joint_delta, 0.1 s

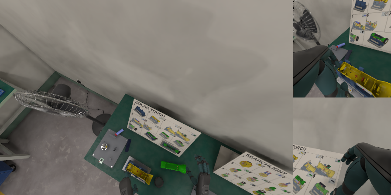R joints -66 -4 6 106 -11 45 35, 164 -240 1026, 72 26 -64, 69 -31 65, 80, tips 15 -1 124, 21 94 125, 4 95 125, -12 95 122. L joints -50 18 -52 104 -78 -65 126, 41 66 936, 15 -18 -97, -81 -59 -1, 27, tips 16 -18 108, 16 -76 108, 6 -44 74, -10 -41 66. Torso joints 652. Base. Head 6 69. Camera 216 6 1790, 36 4 -93, 10 -99 0

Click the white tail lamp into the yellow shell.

R499500500503500499500499t500500500i500500500r500500500 L498446518460513431597498t500499499i500503499m501500500r500501500 T499 B500500500 E500500
